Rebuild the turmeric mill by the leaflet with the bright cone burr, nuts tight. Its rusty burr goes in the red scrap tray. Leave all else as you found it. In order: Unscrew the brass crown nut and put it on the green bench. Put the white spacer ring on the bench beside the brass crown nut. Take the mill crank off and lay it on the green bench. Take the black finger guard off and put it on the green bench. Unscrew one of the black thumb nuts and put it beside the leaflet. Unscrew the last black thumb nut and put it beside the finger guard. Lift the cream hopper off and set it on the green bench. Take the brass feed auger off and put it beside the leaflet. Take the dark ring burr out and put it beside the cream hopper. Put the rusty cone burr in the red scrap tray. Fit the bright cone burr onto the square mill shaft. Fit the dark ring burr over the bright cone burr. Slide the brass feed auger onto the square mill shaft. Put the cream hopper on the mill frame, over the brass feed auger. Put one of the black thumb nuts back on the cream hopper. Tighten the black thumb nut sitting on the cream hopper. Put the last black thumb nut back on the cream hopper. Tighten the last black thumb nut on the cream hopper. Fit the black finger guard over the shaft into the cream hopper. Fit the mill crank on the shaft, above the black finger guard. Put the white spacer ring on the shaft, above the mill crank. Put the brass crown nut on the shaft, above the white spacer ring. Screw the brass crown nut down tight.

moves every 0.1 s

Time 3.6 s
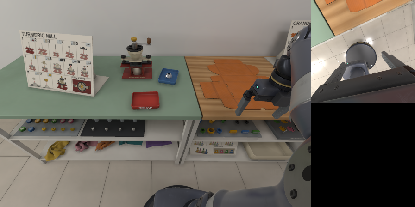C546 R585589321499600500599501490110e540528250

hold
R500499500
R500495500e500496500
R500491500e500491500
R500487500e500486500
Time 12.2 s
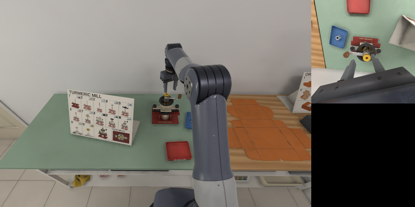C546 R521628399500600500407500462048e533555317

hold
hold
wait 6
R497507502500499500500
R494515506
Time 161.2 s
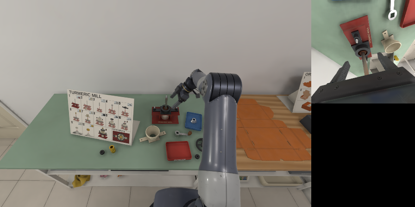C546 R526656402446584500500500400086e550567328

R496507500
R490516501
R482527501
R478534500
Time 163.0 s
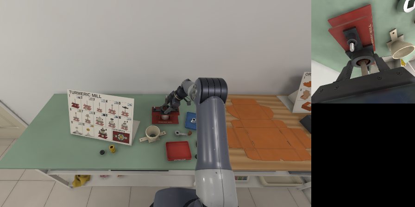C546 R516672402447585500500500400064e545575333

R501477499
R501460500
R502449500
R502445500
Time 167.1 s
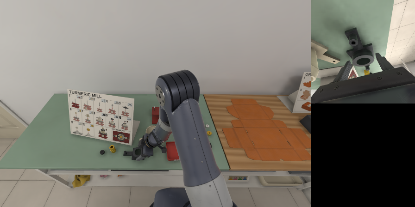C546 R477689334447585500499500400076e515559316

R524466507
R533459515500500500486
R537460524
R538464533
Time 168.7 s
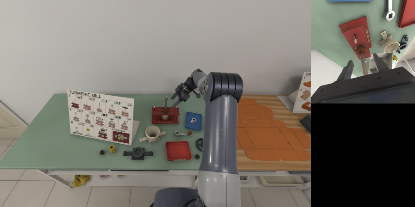C546 R526656402446584499500499400062e550566327

R496508505
hold
hold
hold
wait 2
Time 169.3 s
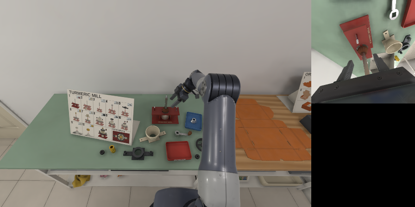C546 R526657403446584500500500400062e550568329

R495508499
R488517499
R481528499
R478534499
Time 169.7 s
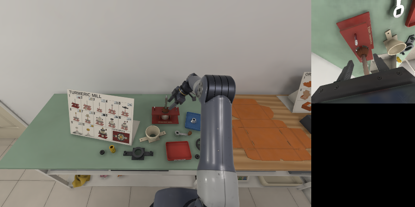C546 R521665403446584500500500400062e548571331

R481529499
R489517499
R495507499
hold
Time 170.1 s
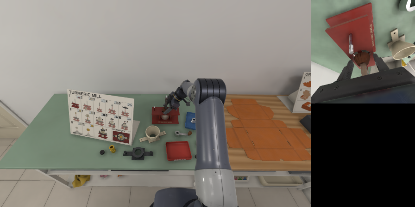C546 R515674402446584500500500400062e545576334

R501499499
R501499499500501500469
hold
hold
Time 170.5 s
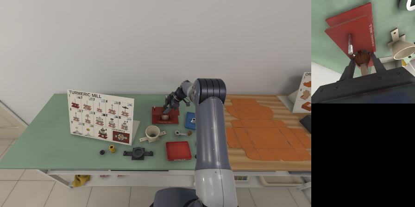C546 R515674403446584500499499400046e545576334

hold
hold
hold
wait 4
R501490499
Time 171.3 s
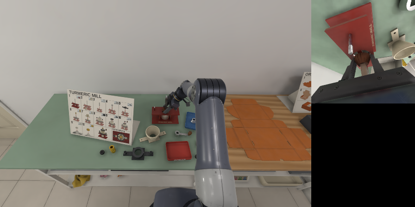C546 R515674402446584500499499400044e545576334

R501479499
R501465499
R501455499
R501449500
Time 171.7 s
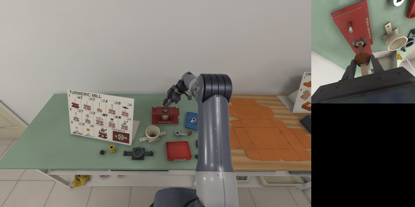C546 R515658403446584500499500400044e545569329

R501449499
R501450499
R501455498
R503469491
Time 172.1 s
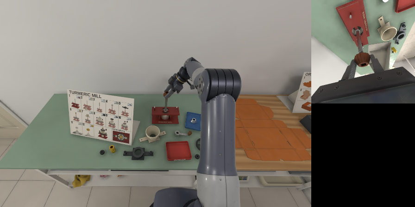C546 R515638402446584500499500400044e545561323

R505484481
R508502467500499500500
R511516457500498500500
R512525453
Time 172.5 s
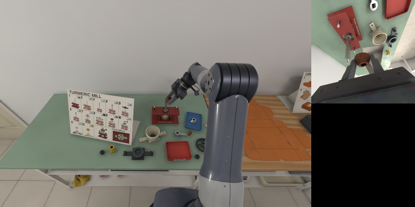C546 R519641387446584500501500400044e546552315

R512529452500499500500
R512532452500498500500
R512532453
R512534454500498499500
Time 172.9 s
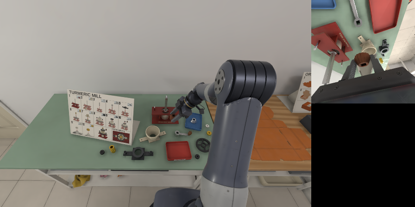C546 R524656367446584499502500400044e549547309

R511534455
R511535455
R511535456499498500500
R510536458
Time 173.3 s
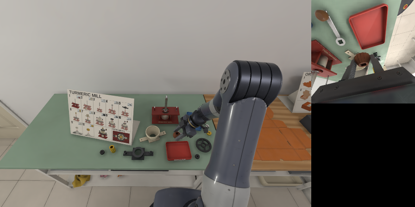C546 R529670350447585498504500400044e552548309

R509534462
R507526472500499499500
R504517483
R502507493
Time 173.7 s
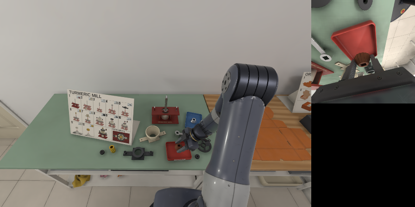C546 R531682337447585497506500400044e556552314

R501502498
hold
hold
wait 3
R500506501
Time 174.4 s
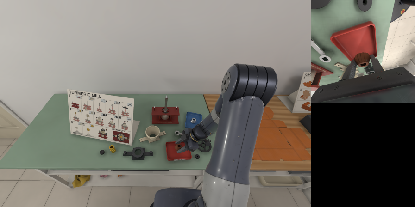C546 R531683337447585497506500400044e557553314

R500514503
R501521502
R501523500
R501518499
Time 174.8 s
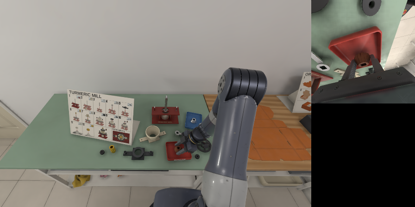C546 R532691338447585497506500400044e558560321

R500511499
R500505499
hold
hold
R500500499
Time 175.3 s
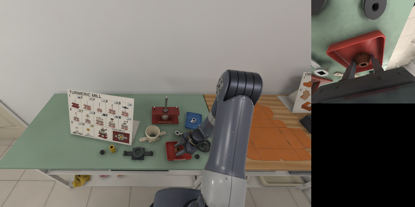C546 R532694338447585497506500400044e559562323

R500499499500500500511
hold
hold
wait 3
R501498500
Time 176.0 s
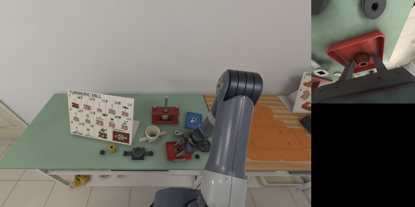C546 R531693338447585497506500400055e559562323

R504494500
R510484500
R517474502
R525471511500502500500
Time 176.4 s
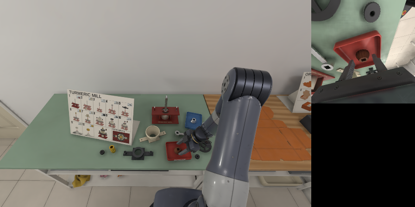C546 R536687339447585497506500400055e560557318

R531475523500505500500
R534482535500508500500
R535490543500509500500
R534496548500509500500
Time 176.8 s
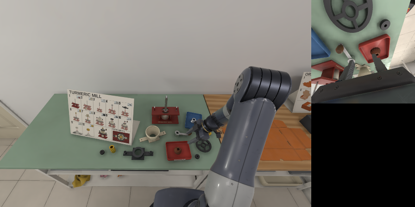C546 R550679354447585503495500400055e566556315

R533499550500510500500
R531502550500510500500
R531504550501510500500
R529507550501509499500
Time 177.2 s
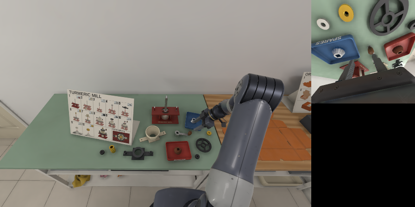C546 R562679373448585509482499402055e572565321

R525508546501508499507
R517508534501506500500
R508507520
R503504509
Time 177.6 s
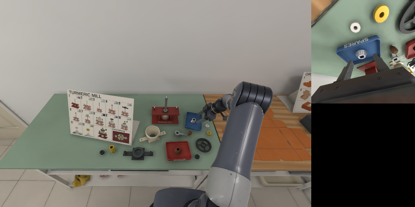C546 R572683391449585514473500404062e576576327

R500501502
hold
hold
hold
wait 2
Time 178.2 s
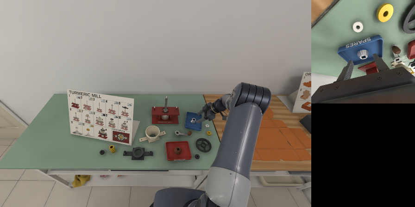C546 R572683392449585515473500404062e576577327

R496505500
R492511501
R488517502
R487521503
